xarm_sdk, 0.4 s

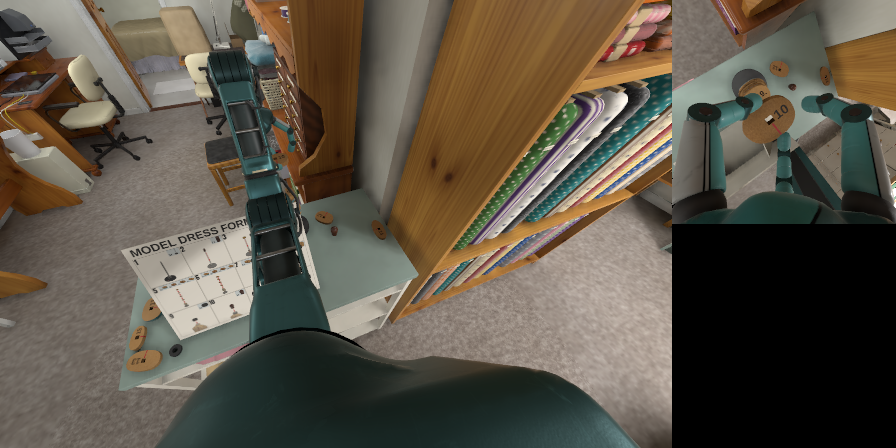R 652 -108 1116, 1 -40 -92, -87 -46 19, 55, tips 0 -38 152, 28 16 151, -33 19 152. Base. Head -24 52. Camera 99 -31 1492, 56 -25 -79, -41 -91 0
arm.set_servo_cartesian([652.0, -108.2, 1116.5, 168.3, -20.7, -57.6])
arm.set_gripper_position(319)
arm.move_thumb(0.0, -38.0, 152.2)
arm.move_index(28.0, 16.1, 150.8)
arm.move_middle(-32.7, 18.9, 152.2)
base.move(0.0, 0.0, 0.0)
head.move(-24.1, 52.1)

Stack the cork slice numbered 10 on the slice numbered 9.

arm.set_servo_cartesian([651.8, -109.9, 1108.9, 168.3, -20.8, -57.6])
arm.set_gripper_position(233)
arm.move_thumb(0.0, -33.2, 151.2)
arm.move_index(27.7, 16.0, 150.7)
arm.move_middle(-27.6, 14.8, 150.4)
